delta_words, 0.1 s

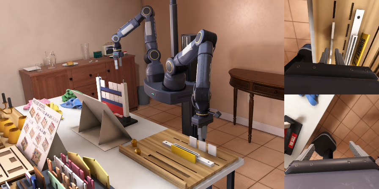R -218 439 2258, 0 100 0, 19 0 98, 110. L 261 646 1308, -1 100 0, -79 0 -62, 20. Base. Camera 737, -2 29 96, 100 7 0

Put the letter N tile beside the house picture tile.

R right 0 L left 1 down 5 away 1 tipaway 0 B500500500
